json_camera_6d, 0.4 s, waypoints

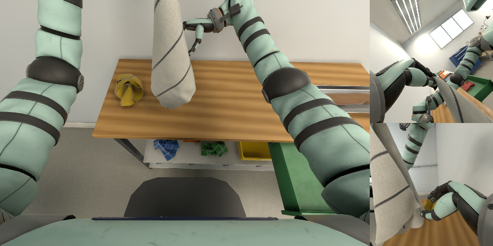R -6 -233 454, -44 88 19, -89 -45 2, 32, tips 12 17 105, 18 62 105, 3 62 105. L -32 -259 252, 59 61 53, -75 16 65, 0, tips 12 -36 105, 20 -43 106, 3 -38 105. Base. Head 0 55. Camera 1355, 0 -47 -88
{"right": {"position": [-0.006, -0.233, 0.454], "rotation": [-0.100, 0.163, -0.982, -0.894, -0.449, 0.017], "gripper": 0.032, "thumb": [0.012, 0.017, 0.105], "index": [0.018, 0.062, 0.105], "middle": [0.003, 0.062, 0.105]}, "left": {"position": [-0.032, -0.259, 0.252], "rotation": [-0.308, 0.775, -0.551, -0.746, 0.163, 0.646], "gripper": 0.000, "thumb": [0.012, -0.036, 0.105], "index": [0.020, -0.043, 0.106], "middle": [0.003, -0.038, 0.105]}, "base": [0.000, 0.000, 0.000], "head": [0.001, 0.959]}

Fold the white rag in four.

{"right": {"position": [-0.019, -0.235, 0.444], "rotation": [-0.093, 0.203, -0.975, -0.876, -0.482, -0.016], "gripper": 0.031, "thumb": [0.012, 0.017, 0.105], "index": [0.018, 0.062, 0.105], "middle": [0.003, 0.061, 0.105]}, "left": {"position": [-0.032, -0.259, 0.252], "rotation": [-0.308, 0.775, -0.551, -0.746, 0.163, 0.646], "gripper": 0.000, "thumb": [0.015, -0.061, 0.095], "index": [0.016, -0.028, 0.099], "middle": [0.004, -0.032, 0.101]}, "base": [0.000, 0.000, 0.000], "head": [-0.001, 0.959]}
